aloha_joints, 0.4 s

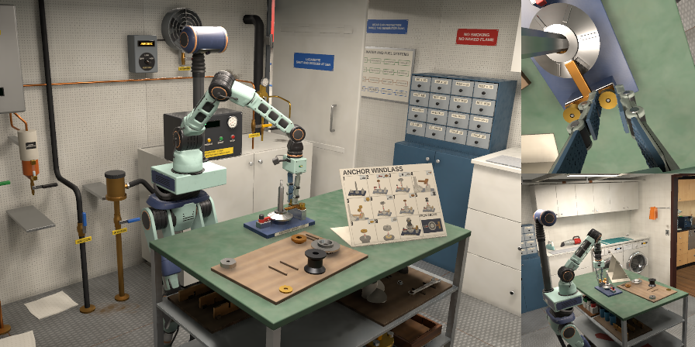R joints 7 42 51 104 139 -54 164, 453 244 955, 1 -1 -100, -98 21 -1, 23. Torso joints 394. Base. Camera 1873 -1194 1640, -72 64 -28, 66 75 3
[0.128, 0.738, 0.889, 1.812, 2.429, -0.944, 2.859, 0.17, 0.394, 0.000, 0.000, 0.000]

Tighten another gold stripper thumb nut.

[0.126, 0.737, 0.889, 1.815, 2.429, -0.942, 2.863, 0.25, 0.394, 0.000, 0.000, 0.000]
